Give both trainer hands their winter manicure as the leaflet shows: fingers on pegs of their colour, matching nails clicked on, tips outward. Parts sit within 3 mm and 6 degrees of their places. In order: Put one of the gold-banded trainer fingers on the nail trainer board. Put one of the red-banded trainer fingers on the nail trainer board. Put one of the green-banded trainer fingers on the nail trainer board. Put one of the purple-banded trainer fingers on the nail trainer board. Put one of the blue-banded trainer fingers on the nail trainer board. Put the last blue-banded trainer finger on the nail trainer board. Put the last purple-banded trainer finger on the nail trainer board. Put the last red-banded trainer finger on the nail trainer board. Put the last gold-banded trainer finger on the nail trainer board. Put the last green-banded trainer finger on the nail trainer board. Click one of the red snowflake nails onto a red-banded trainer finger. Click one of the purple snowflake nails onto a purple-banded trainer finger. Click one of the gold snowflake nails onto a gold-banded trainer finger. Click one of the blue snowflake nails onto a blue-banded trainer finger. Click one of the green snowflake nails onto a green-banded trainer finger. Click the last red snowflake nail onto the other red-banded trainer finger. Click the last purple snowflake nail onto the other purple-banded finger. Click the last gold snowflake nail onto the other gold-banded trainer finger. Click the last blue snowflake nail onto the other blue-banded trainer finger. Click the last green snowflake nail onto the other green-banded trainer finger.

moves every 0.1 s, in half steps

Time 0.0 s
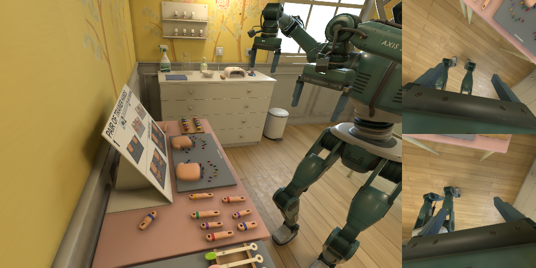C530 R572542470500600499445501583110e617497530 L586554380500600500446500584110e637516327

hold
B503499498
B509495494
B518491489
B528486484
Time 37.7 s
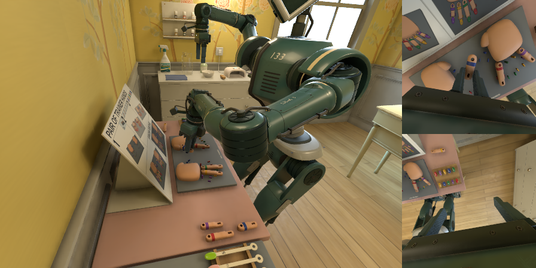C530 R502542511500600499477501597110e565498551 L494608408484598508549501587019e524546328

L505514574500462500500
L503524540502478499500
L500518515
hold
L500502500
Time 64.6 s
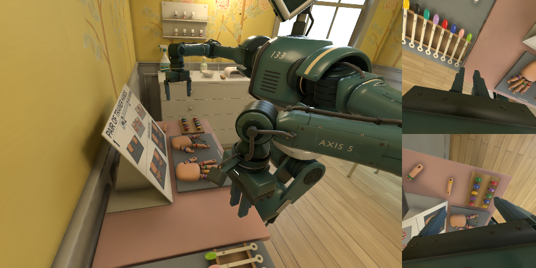C530 R477582477504600493579501561110e518531544 L525590320500600500458500591021e596531292

R485510476513516505500e466482474 Le500504500
R488506483511512506500e476482480
R491504491507508506500
R496502495503504503500
hold
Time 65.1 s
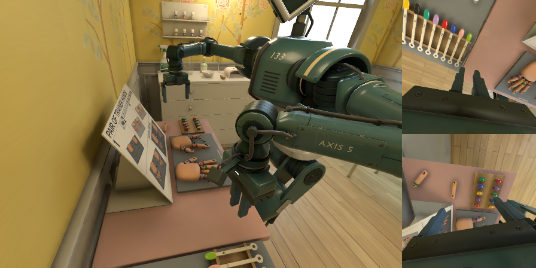C530 R474583473500600500584500554110e512527539 L525590320500600500458500591021e596532292

hold
R489516494500510500460
R476538487500520500460
R459564477500532500460
R447582471500542500460
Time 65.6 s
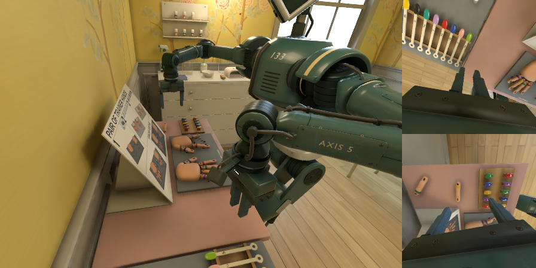C530 R469591471500600500591500542087e508530536 L525589320500600500458500591021e596532292

R445592470501546502460
R450590472501542502460
R468574482501528502460e475526465
R485554491501512502467e486514480
R497528497
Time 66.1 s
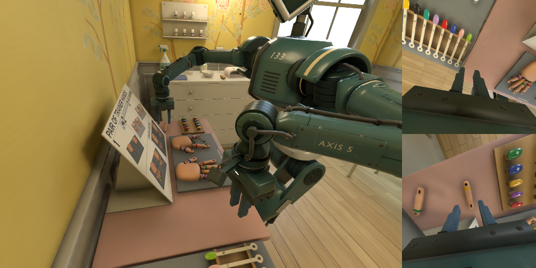C530 R459612465500600501599500513037e500537525 L525590320500600500458500591021e596532292

R500508500498502501500
hold
R500500500500500500500
hold
hold
hold
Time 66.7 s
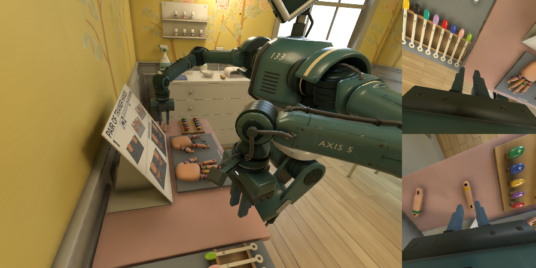C530 R459613464500600500599500513027e500538525 L525590320500600500458500591021e596532292

R503518501
R504536500
R504536500
R502526499
R500516500
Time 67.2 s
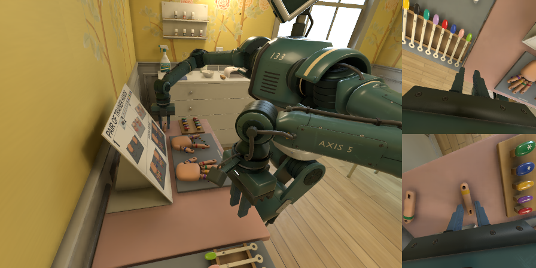C530 R460619464500600500599500513027e500541524 L525590320500600500458500591021e596532292

R500508500
hold
hold
R502500499500500500473
hold
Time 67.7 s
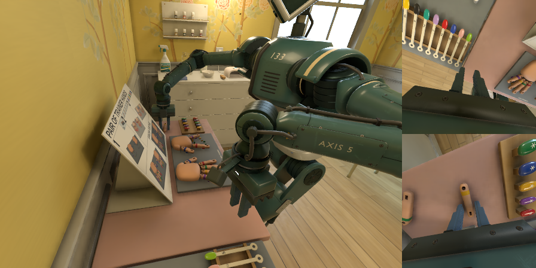C530 R460620464500600500599500513022e499541524 L525590320500600500458500591021e596532292

R500500500
hold
hold
hold
R500478500
R504454498500496500500
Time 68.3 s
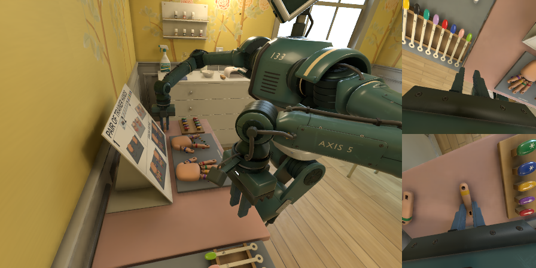C530 R460619464500600500599500513015e500541525 L525590320500600500458500591021e596532292

R525438487500472500500
R547438472500444500500
R569460462499420498500e502480504
R582486454499404498500e496488495
R590500451499398498500e491494489
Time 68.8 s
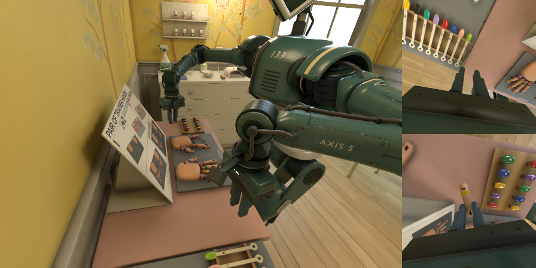C530 R474607457500600500577501564015e500535526 L525589320500600500458500591021e596531292

R591502450502398499500
R590498451502398499500
R590500451499396498500
R590502452499396498500e475498454
R585506455499404498500
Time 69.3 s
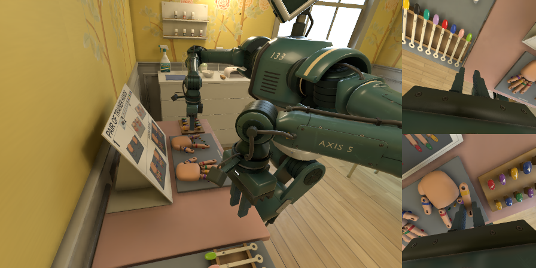C530 R496607445499600500501500600015e495536518 L525589320500600500458500591021e596532292

R559516466500430500500
R534528482501460497500
R515522493499484498500
hold
hold
